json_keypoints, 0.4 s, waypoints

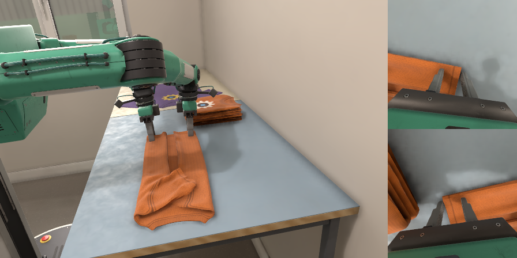R 618 20 18, -6 -6 -100, -12 -99 7, 40. L 475 36 18, 4 -8 -100, 12 99 -7, 39. Base. Camera 461 -898 428, 17 90 -40, 97 -22 -9
{"right": {"points": [625.5, 27.3, 137.9, 621.9, 49.8, 16.4, 614.4, -9.6, 20.4]}, "left": {"points": [470.9, 45.5, 137.6, 478.9, 65.7, 15.9, 471.9, 7.2, 20.1]}, "base": [0.0, 0.0, 0.000]}

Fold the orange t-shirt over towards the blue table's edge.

{"right": {"points": [625.2, 26.8, 133.2, 621.5, 49.3, 11.7, 614.0, -10.1, 15.7]}, "left": {"points": [470.9, 44.8, 132.4, 478.9, 64.9, 10.7, 471.9, 6.5, 14.9]}}
